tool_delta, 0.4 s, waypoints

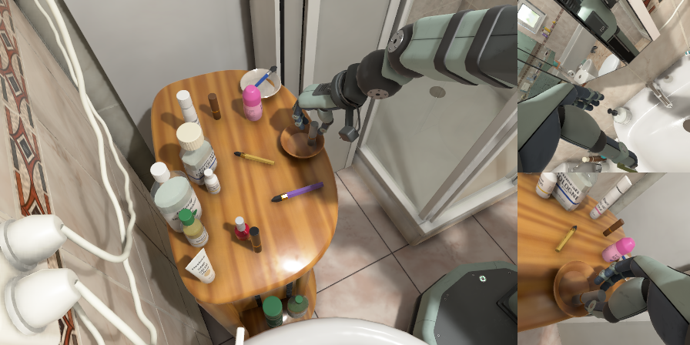R 69 580 438, 1 100 0, -83 1 55, 24, tips 13 21 104, 21 58 105, 5 58 105, -8 35 50. L 207 306 -208, 0 100 0, 82 0 57, 81, tips 13 10 103, 18 -89 104, 3 -89 105, -11 -90 102. Camera 640, -5 86 50, 100 6 0

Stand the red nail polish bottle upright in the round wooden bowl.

R500500495500500500504t500498500i499502500m500502500r500499504 L500500500500500500500
